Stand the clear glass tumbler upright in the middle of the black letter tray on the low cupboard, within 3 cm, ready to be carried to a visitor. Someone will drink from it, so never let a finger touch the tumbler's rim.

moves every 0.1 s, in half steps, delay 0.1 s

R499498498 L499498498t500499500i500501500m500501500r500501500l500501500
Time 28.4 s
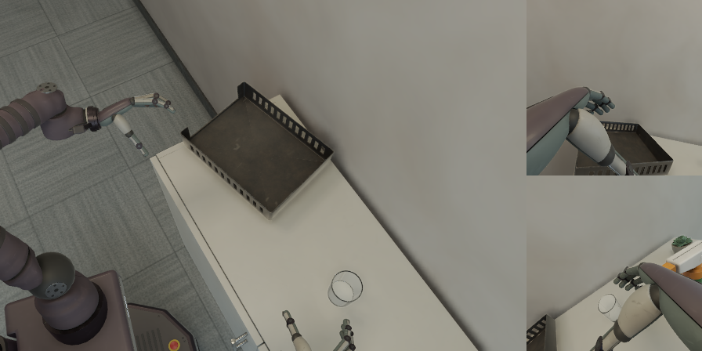C563 R539755287511550586598507483114t515476637i521609641m504609641r487610636l472611618e429699205 L442752408582549471449541424114t515524637i521391641m504391641r487390636l472389618e342702335

L506500494t500496502i500505500m500505500r500505500l500504502
L518504488
L537512476t500495502i500500501m500500501r500504500
R499500498 L556518465498502501500t500493502i500500501m500499500r500502500
L576526452497506502500t500499501i500502500m500502500
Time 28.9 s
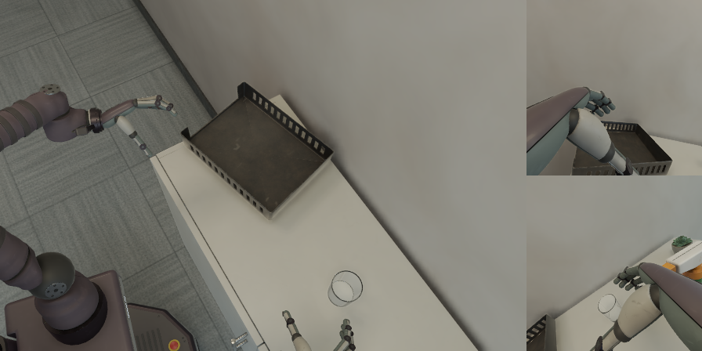C563 R539755287511550586598507483114t515476637i521609641m504609641r487610636l472611618e429699205 L444753407582549471449541424111t515520639i521395641m504395641r488395636l472393620e342702335

L595530444495508503500
L608536436494512506500
L615538434494516506500
L618540432493518507500
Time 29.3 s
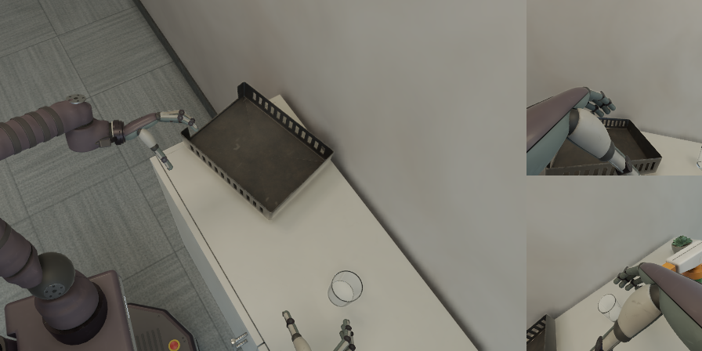C563 R539755287511550586598507483114t515476637i521609641m504609641r487610636l472611618e429699205 L459758398580550466445538426108t515519639i521397641m504396641r488396636l472393620e347702340

L618540432491520508500
L618538432488522510500
L618538432488524510500
L618540432488526510500
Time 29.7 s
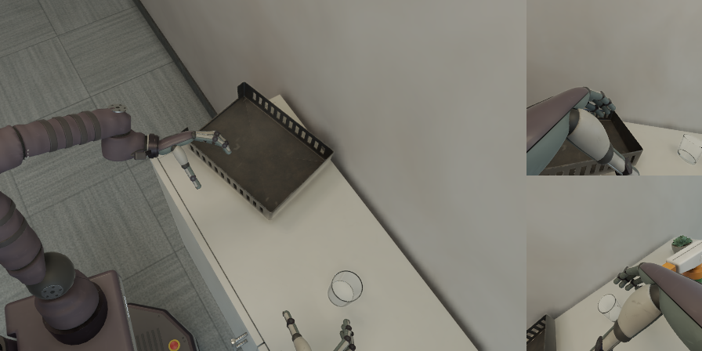C563 R539755287511550586598507483114t515476637i521609641m504609641r487610636l472611618e429699205 L480765386573551454435531431107t515519639i521397641m504396641r488396636l472393620e361700349

L618540432488526510500
L618540432486526512500
L618540432486526512500
L617542430488524510500
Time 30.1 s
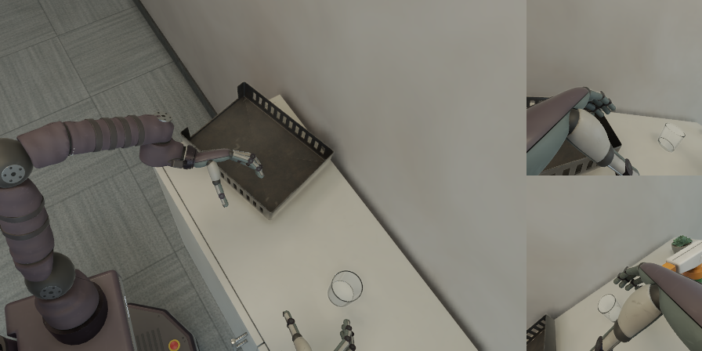C563 R540755287511550586598507483114t515476637i521609641m504609641r487610636l472611618e429699205 L500773374561552439422521441107t515519639i521397641m504396641r488396636l472393620e382702356

L617542430489522509500
L617542427491520508500
L616542428491518508500
L615544427493516507500
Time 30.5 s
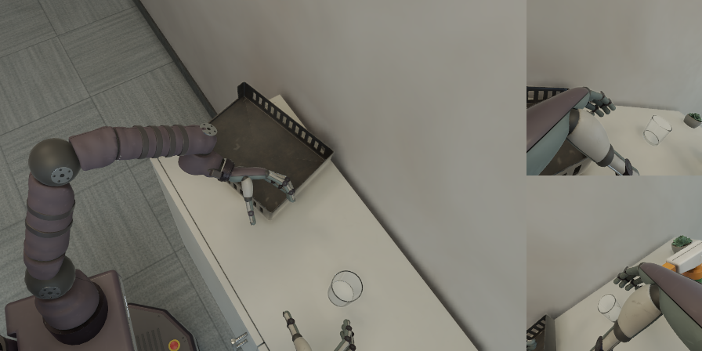C563 R540755287511550586598507483114t515476637i521609641m504609641r487610636l472611618e429699205 L520780362548550428413512451107t515519639i521397641m504396641r488396636l472393620e404707359

L613546428493512504500
L610546427495508503500
L606546428
L593542434
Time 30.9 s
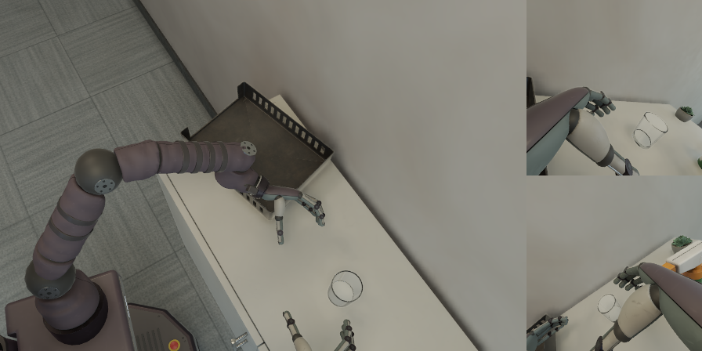C563 R540755287511550586598507483114t515476637i521609641m504609641r487610636l472611618e429699205 L540788350539549422409506459107t515519639i521397641m504396641r488396636l472393620e423717358

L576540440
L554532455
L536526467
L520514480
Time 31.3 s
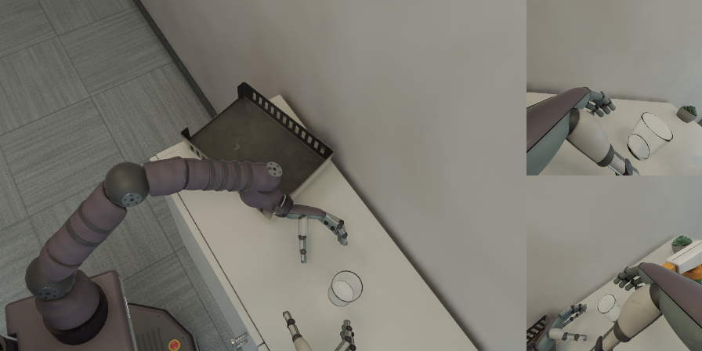C563 R540755287511550586598507483114t515476637i521609641m504609641r487610636l472611618e429699205 L555796339538548421409506460107t515519639i521397641m504396641r488396636l472393620e435725355

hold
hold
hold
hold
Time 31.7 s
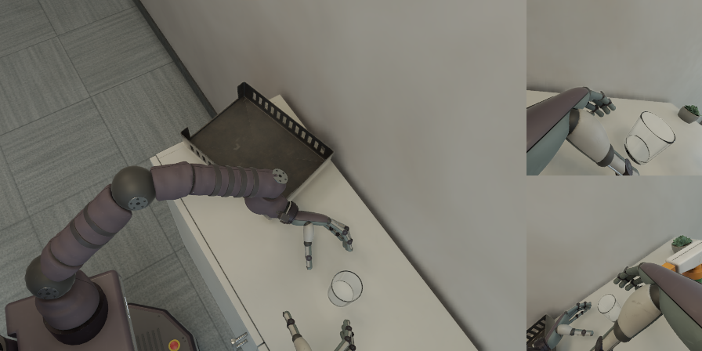C563 R540755287511550586598507483114t515476637i521609641m504609641r487610636l472611618e429699205 L557798337539548421409506459107t515519639i521397641m504396641r488396636l472393620e438727354

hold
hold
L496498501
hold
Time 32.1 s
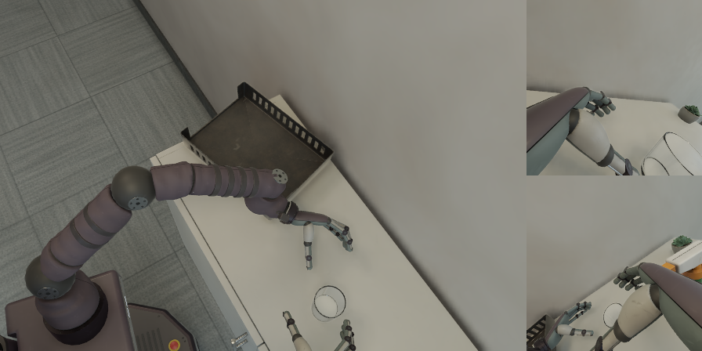C563 R540755287511550586598507483114t515476637i521609641m504609641r487610636l472611618e429699205 L557798337539548421409506459107t515519639i521397641m504396641r488396636l472393620e438727354

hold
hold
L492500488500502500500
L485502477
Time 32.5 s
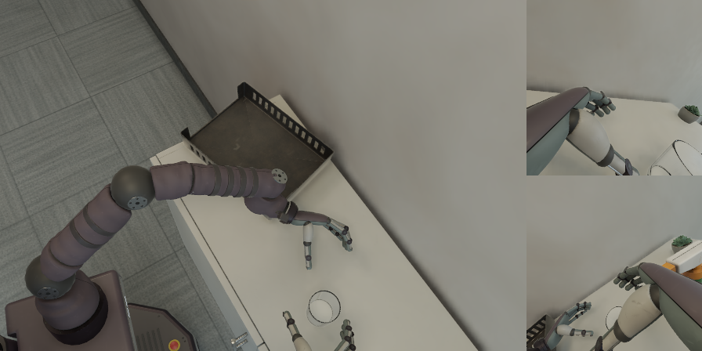C563 R540755287511550586598507483114t515476637i521609641m504609641r487610636l472611618e429699205 L557798337539548421409506459107t515519639i521397641m504396641r488396636l472393620e437727354

L477506458500506500500
L471512445500508500500
L468516433500510500500e499492488
L468516426500512500500
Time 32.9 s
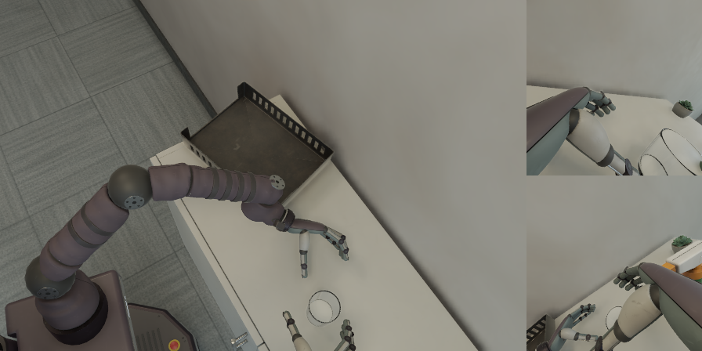C563 R539755287511550586598507483114t515476637i521609641m504609641r487610636l472611618e429699205 L554799330536548420408506462107t515519639i521397641m504396641r488396636l472393620e436725354

L470516419500510500500
L476518417
L484516422500504500500
L493512431
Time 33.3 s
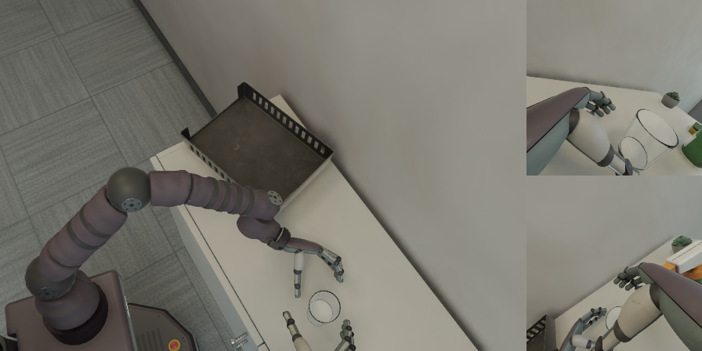C563 R540755287511550586598507483114t515476637i521609641m504609641r487610636l472611618e429699205 L549802316532548419406506467107t515519639i521397641m504396641r488396636l472393620e436724352

L500508442
L504504455
L506502465
L506500472
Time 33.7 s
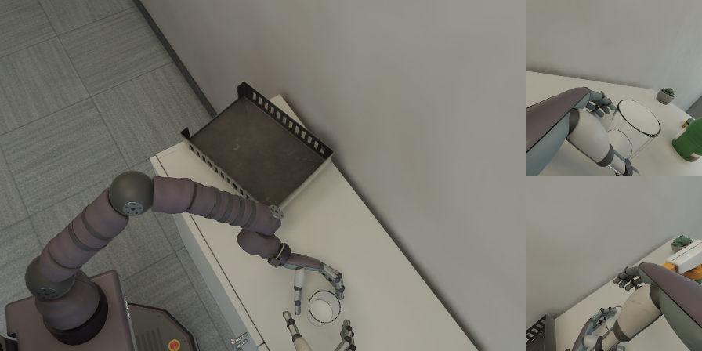C563 R540755287511550586598507483114t515476637i521609641m504609641r487610636l472611618e429699205 L550804306531549418406506467107t515519639i521397641m504396641r488396636l472393620e438725350

hold
hold
L499498498
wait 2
Lt500494501i500504500m500505500r500505500l500506501
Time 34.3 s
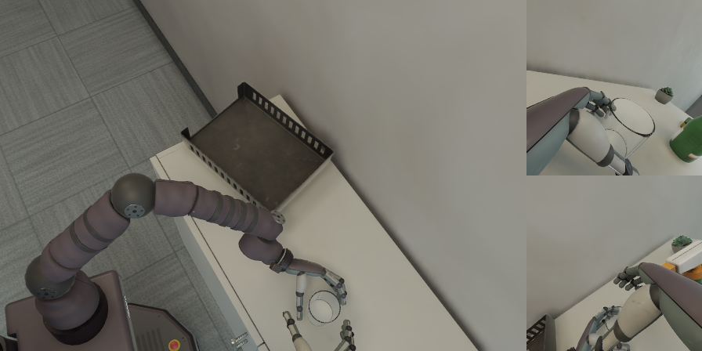C563 R540755287511550586598507483114t515476637i521609641m504609641r487610636l472611618e429699205 L551804303531549418406506467107t515519639i521397641m504396641r488396636l472393620e439725349

hold
Lt500495500i500504500m500505500r500505500l500505500
Lt500497500i500504500m500505500r500505500l500504499
Li500504500m500505500r500505500l500504500
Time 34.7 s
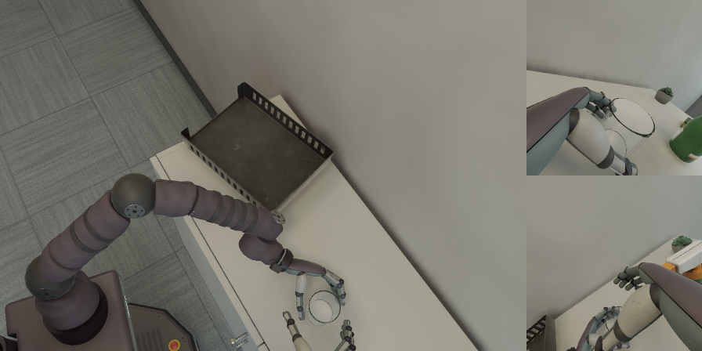C563 R540755287511550586598507483114t515476637i521609641m504609641r487610636l472611618e429699205 L551804303531549418406506467096t515513640i521401641m504402641r488401636l472399621e439725349

Lt500497500i500504500m500505500r500505500l500505500
Li500504500m500505500r500505500l500505500
Lt500497500i500504500m500505500r500505500
Lt500497500i500505500m500505500r500505500l500504500
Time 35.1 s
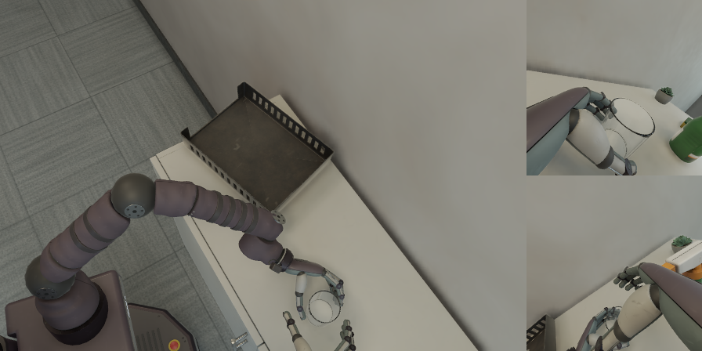C563 R540755287511550586598507483114t515476637i521609641m504609641r487610636l472611618e429699205 L551804303531549418406506467087t515509640i521406641m504408641r488408636l472406621e439725349

Lt500497500i500505500m500505500r500505500l500505500
Lt500497500i500505500m500505500r500505500l500505500
Lt500497500i500505500m500505500r500505500l500505500
Lt500497500i500505500m500501500r500505500l500505500
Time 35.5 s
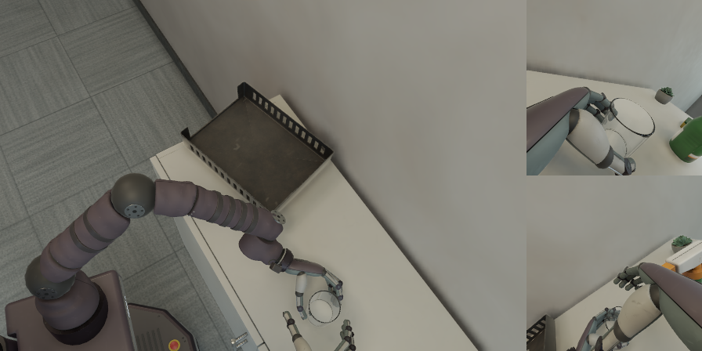C563 R540755287511550586598507483114t515476637i521609641m504609641r487610636l472611618e429699205 L551804303531549418406506467078t515506640i521412641m504414641r488414636l472412621e439725349

Lt500497500i500505500m500499500r500505500l500505500
Lt500497500i501500500r500505500l500505500
Lt500501500m500501500r500502500l500502500
Lt500494500i500504499m500504499
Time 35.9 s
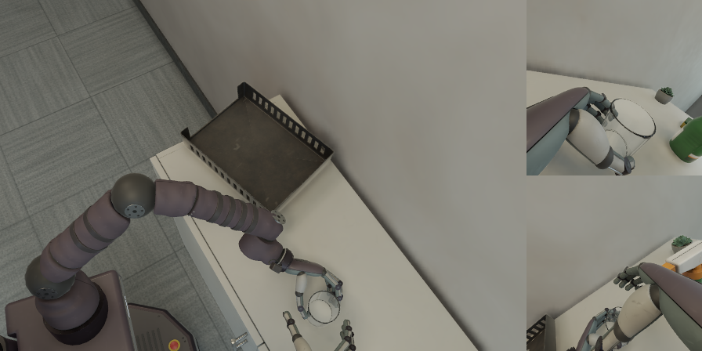C563 R540755287511550586598507483114t515476637i521609641m504609641r487610636l472611618e429699205 L551804303531549418406506467075t515504640i521414641m504413641r488420636l472418621e439725349

Lt500486501i499510499m500506499l500499500
Lt500480500i499512499m500506499
hold
Lt501480500i500513499m500508499r500502500l500502500
Lr500503500
hold
Li499514498l500501500
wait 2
L497484499
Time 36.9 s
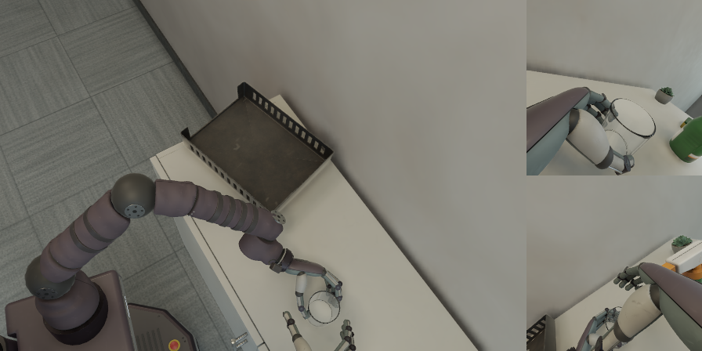C563 R540755287511550586598507483114t515476637i521609641m504609641r487610636l472611618e429699205 L551804303531549418406506467070t515502640i521416641m504416640r488421636l472420621e439725349

L497468502
L496442505
L494422509
L489400524
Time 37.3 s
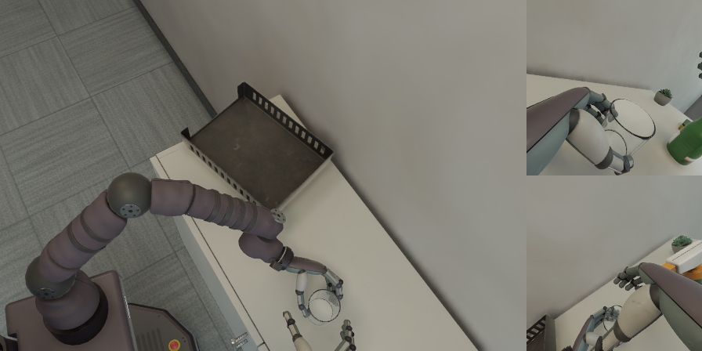C563 R540755287511550586598507483114t515476637i521609641m504609641r487610636l472611618e429699205 L550799304531549418406506467070t514502640i521416640m504416640r488421636l472420621e437723348

L483390540
L474396570500496500500
L466414594500494500500
L459440616500492500500
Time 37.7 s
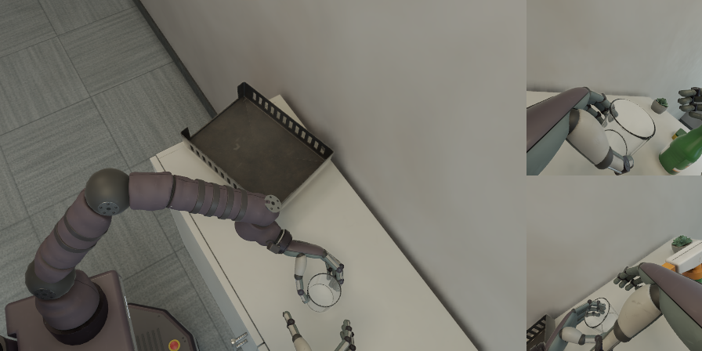C563 R540755287511550586598507483114t515476637i521609641m504609641r487610636l472611618e429699205 L548782311532549419406506466070t514502640i521416640m504416640r488421636l472420621e429715346

L457460627500492500500
L453476632500490500500e458486528
L451484633500490500500
L450490631500488500500
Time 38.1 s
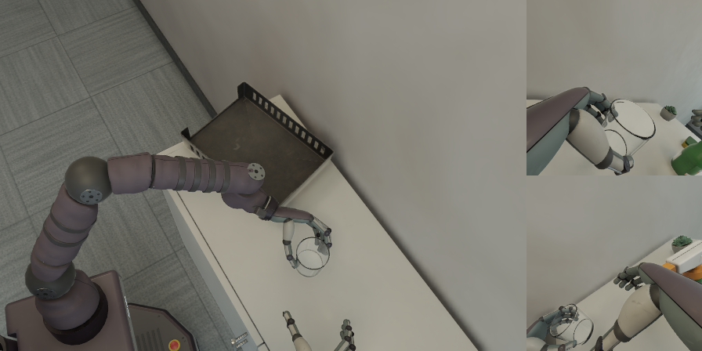C563 R540755287511550586598507483114t515476637i521609641m504609641r487610636l472611618e429699205 L540776333537549421408506461070t514502640i521416640m504416640r488421636l472420621e419710351

L450494631500486500500t503479499i500512499r500502499
L453496632500486500500
L453496632500486500500
L453496632500486500500
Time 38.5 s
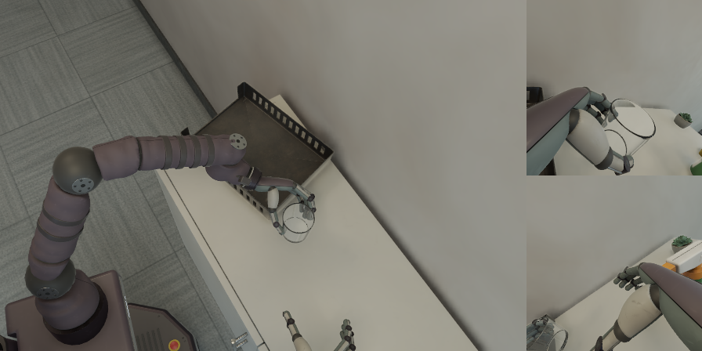C563 R539755287511550586598507483114t515476637i521609641m504609641r487610636l472611618e429699205 L532775356543549424411506454070t515502640i521416641m504416640r487421636l472420621e413709356

L450496631500484500500
L450496631500484500500
L452494630499486498500
L453498632500486500500
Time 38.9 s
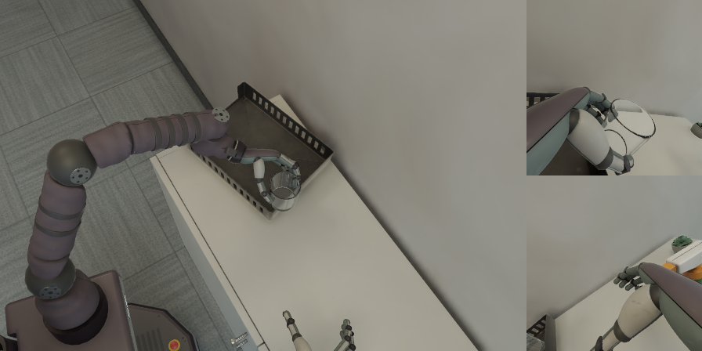C563 R539755287511550586598507483114t515476637i521609641m504609641r487610636l472611618e429699205 L524775378550549428416506446070t515502640i521416641m504416640r487421635l472420621e408710361

L453500632500488500500
L452502630500488500500e509526532
L452504630500490500500
L455514628500492500500
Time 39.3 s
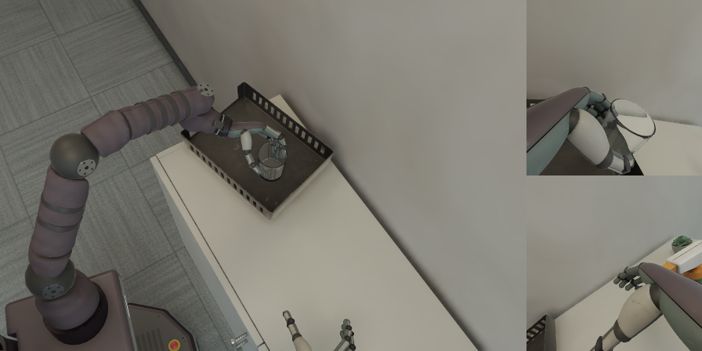C563 R539755287511550586598507483114t515476637i521609641m504609641r487610636l472611618e429699205 L517775402555548432420506440070t515502640i521416641m504416640r487421635l472420621e408713366

L456524625500494500500
L460544613
L465560595
L475570564501498497500
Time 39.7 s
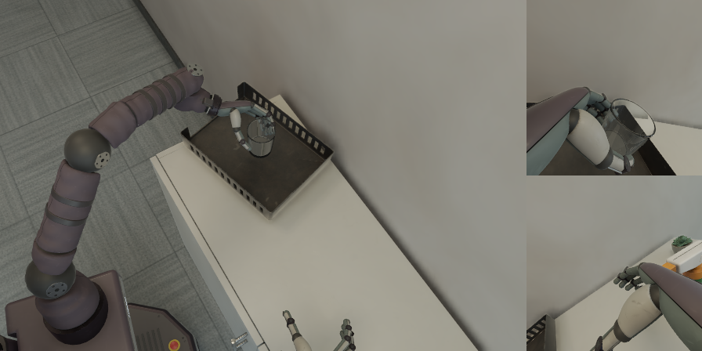C563 R539755287511550586598507483114t515476637i521609641m504609641r487610636l472611618e429699205 L509781423556549433422505438070t515502640i521416641m504416640r487421635l472420621e411721374

L485570539
L493556514
L496540505
L497520499
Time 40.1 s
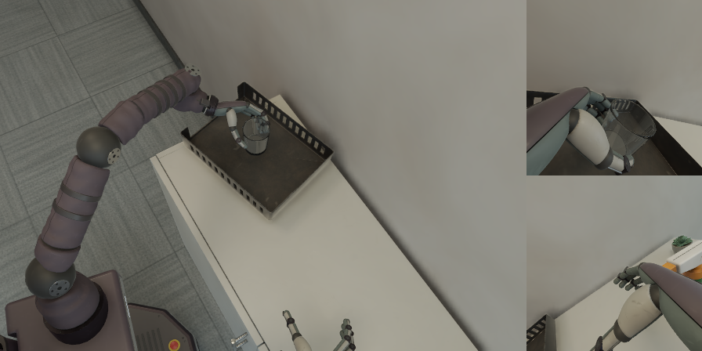C563 R539755287511550586598507483114t515476637i521609641m504609641r487610636l472611618e429699205 L507793430557548434422506437070t515502640i521416641m504416640r487421635l472420621e413730382

hold
hold
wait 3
L499494496
hold
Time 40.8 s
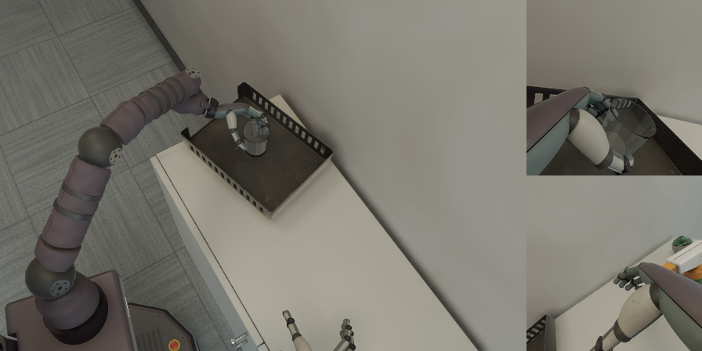C563 R539755287511550586598507483114t515476637i521609641m504609641r487610636l472611618e429699205 L507795430558548434423506437070t515502640i521416641m504416640r487421635l472420621e413731383

L501494494
L499496496
hold
hold
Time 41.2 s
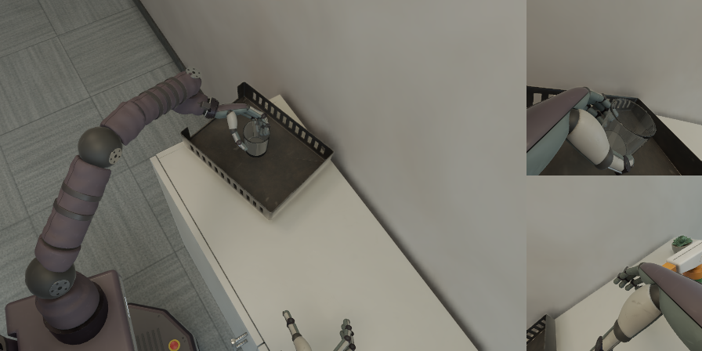C563 R539755287511550586598507483114t515476637i521609641m504609641r487610636l472611618e429699205 L507795430558548434423506437070t515502640i521416641m504416640r487421635l472420621e414731382

hold
L496504498
L496514498
L498526497
L499528498
L499524498
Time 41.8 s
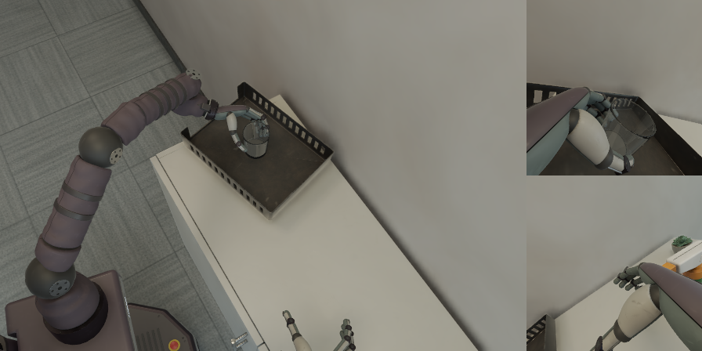C563 R539755287511550586598507483114t515476637i521609641m504609641r487610636l472611618e429699205 L507798430558548434423506437070t515502640i521416641m504416640r487421635l472420621e414732383

L499518498
L499512498
L498510497
hold
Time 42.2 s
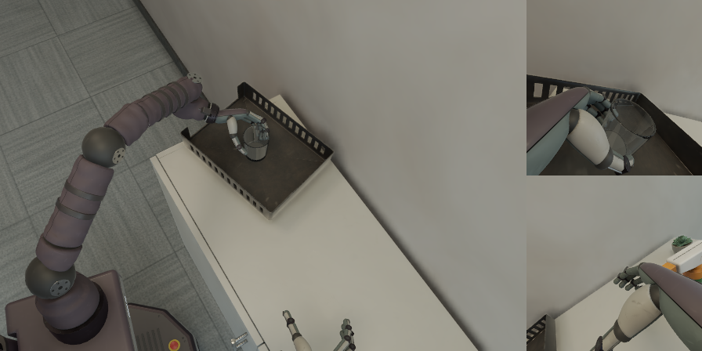C563 R539755287511550586598507483114t515476637i521609641m504609641r487610636l472611618e429699205 L507802430558548434422506437070t515502640i521416641m504416640r487421635l472420621e414734384

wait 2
L497498499t501485500i500510499m500505499r500501500
Lt500495500i500503500m500502500
L496498501t500501500i500499500m500499500r500499500l500499500
L496498501t500503500i500497500m500497500r500497500l500496500
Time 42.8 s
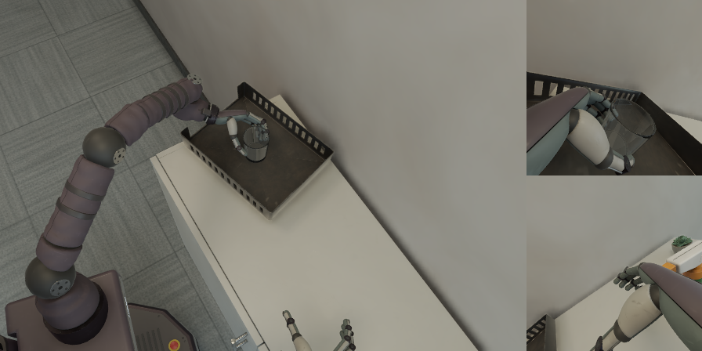C563 R539755287511550586598507483114t515476637i521609641m504609641r487610636l472611618e429699205 L507803430558548434423506437071t515502640i521415641m504416641r487421636l472420621e415735385

L496498501t500505500i500495500m500495500r500494500l500494500
L495498503t500516499i500483500m500484500r500481501l500478500
L487498506t500518498i500480500m500479500r501481500l500477500
L481496510t500513498r500481499
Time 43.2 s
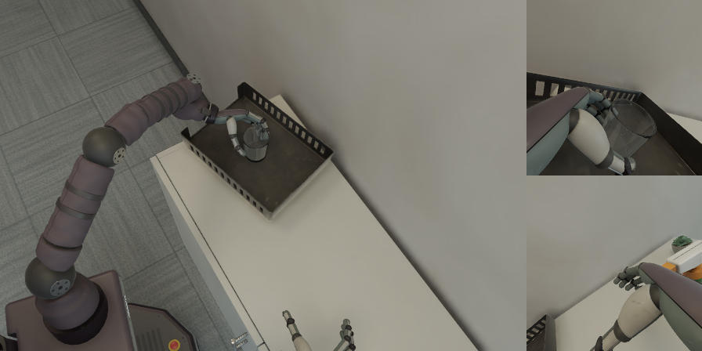C563 R539755287511550586598507483114t515476637i521609641m504609641r487610636l472611618e429699205 L506803430558548434423507437085t515509640i521408641m504409641r487413636l472410621e414735385

L472492516t500506498r500488499
L466488520l500497499e495500503
L456484527t500501500
L446476534l500498499
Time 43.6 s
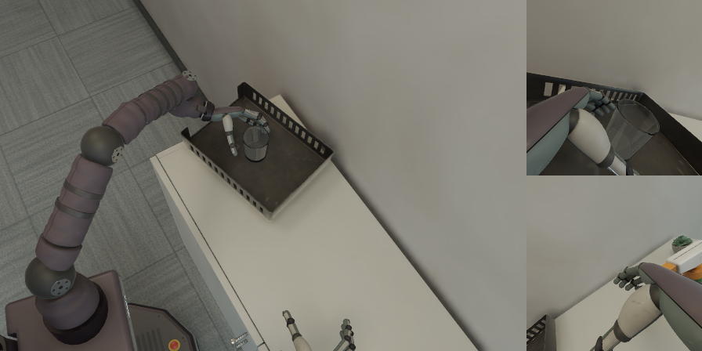C563 R539755287511550586598507483114t515476637i521609641m504609641r487610636l472611618e429699205 L503802433558548434423506437114t515523638i521393641m504392641r487393636l472393620e413735386

L435466540
L430456544
L431446541
L439438538
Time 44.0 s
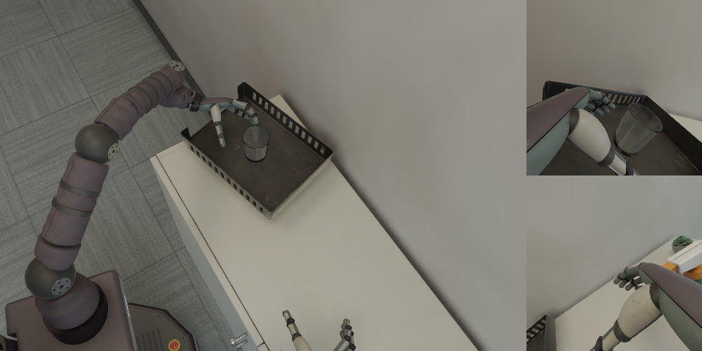C563 R539755287511550586598507483114t515476637i521609641m504609641r487610636l472611618e429699205 L493798439558548434423507437114t515523638i521393641m504392641r487392636l472391619e409734387

L449436531
L461440524
L473452513
L483462507
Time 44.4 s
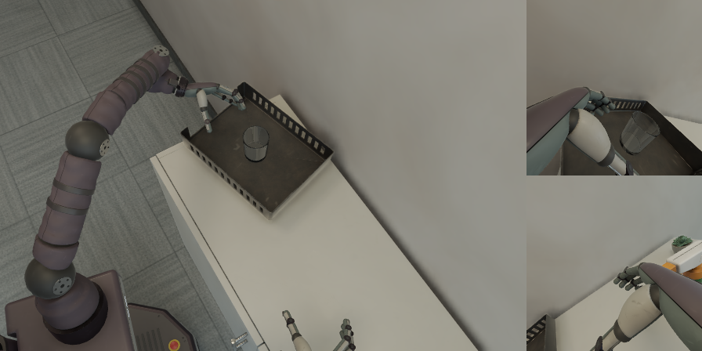C563 R539755287511550586598507483114t515476637i521609641m504609641r487610636l472611618e429699205 L483788445558548434423506437114t515523638i521393641m504392641r487392636l472391619e405732387

L491478501
hold
hold
L499496498
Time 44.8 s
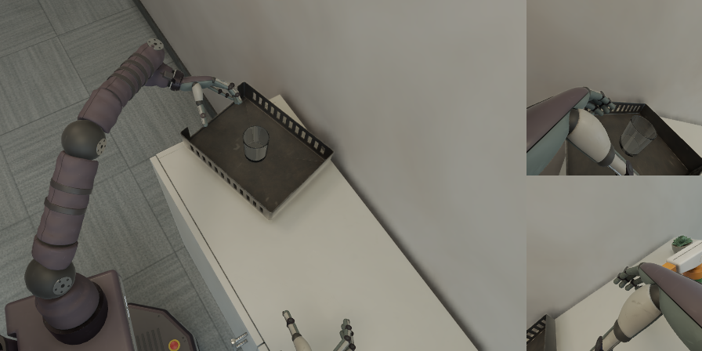C563 R539755287511550586598507483114t515476637i521609641m504609641r487610636l472611618e429699205 L481783447558548434423506437114t515523638i521393641m504392641r487392636l472391619e403731387

hold
hold
hold
hold
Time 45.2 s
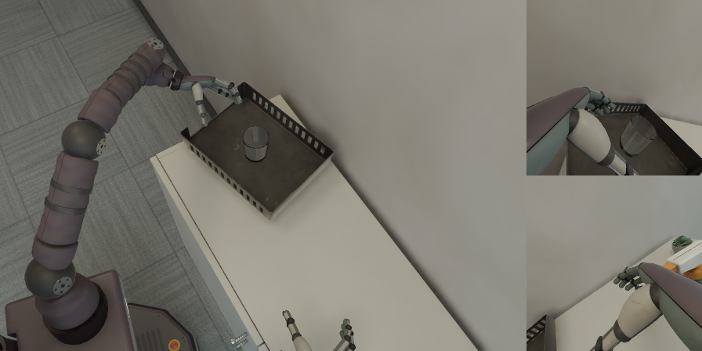C563 R539755287511550586598507483114t515476637i521609641m504609641r487610636l472611618e429699205 L481783447558548434423506437114t515523638i521393641m504392641r487392636l472391619e403731387

hold
hold
hold
hold
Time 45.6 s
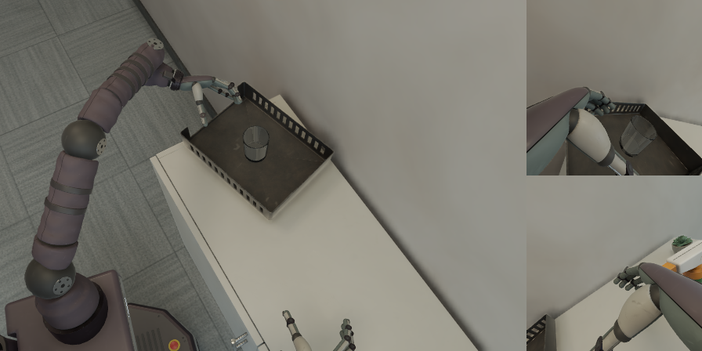C563 R539755287511550586598507483114t515476637i521609641m504609641r487610636l472611618e429699205 L481783447558548434423506437114t515523638i521393641m504392641r487392636l472391619e403731387

done
